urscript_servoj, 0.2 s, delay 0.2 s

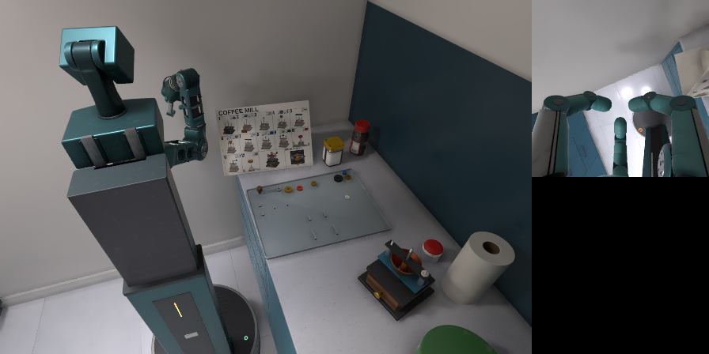R joints 32 51 123 62 -113 170, 514 -104 318, 37 18 -91, -74 -54 -40, 27, tips 0 -23 136, 19 11 136, -19 11 136. Torso joints 698. Base. Camera -701 -199 991, 71 -16 -68, -26 -97 -4
servoj([0.5566, 0.8861, 2.1507, 1.0825, -1.9786, 2.9692])
rq_move(208)
set_thumb([0.000, -0.023, 0.136])
set_index([0.019, 0.011, 0.136])
set_middle([-0.019, 0.011, 0.136])
set_torso([0.698])
set_base([0.000, 0.000, 0.0000])

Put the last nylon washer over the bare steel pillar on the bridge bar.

servoj([0.5594, 0.8860, 2.1532, 1.0855, -1.9783, 2.9708])
rq_move(207)
set_index([0.018, 0.011, 0.136])
set_middle([-0.018, 0.011, 0.136])
set_base([0.003, 0.000, -0.0728])
